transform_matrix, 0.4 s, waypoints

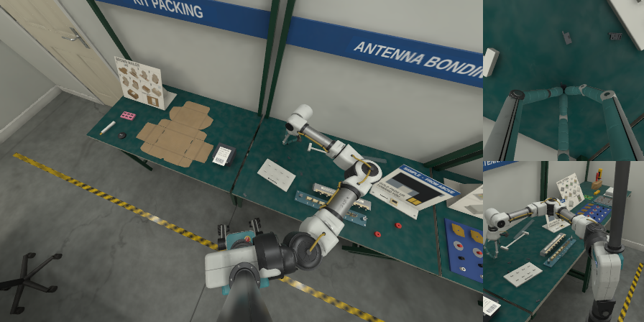R 637 -399 48, 6 -2 -100, 46 89 2, 3, tips 0 -8 199, 8 5 199, -5 3 199. Base. Camera 134 -19 968, 41 -6 -91, -16 -99 0
matrix: -0.887 0.457 0.064 0.637 0.457 0.889 -0.015 -0.399 -0.064 0.016 -0.998 0.048; gripper: 0.003; thumb: 0.000 -0.008 0.199; index: 0.008 0.005 0.199; middle: -0.005 0.003 0.199
base: 0.000 0.000 0.000

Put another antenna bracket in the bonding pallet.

matrix: -0.997 0.072 0.037 0.467 0.073 0.997 0.002 -0.445 -0.036 0.005 -0.999 0.056; gripper: 0.000; thumb: 0.000 -0.006 0.199; index: 0.006 0.003 0.198; middle: -0.004 0.002 0.199
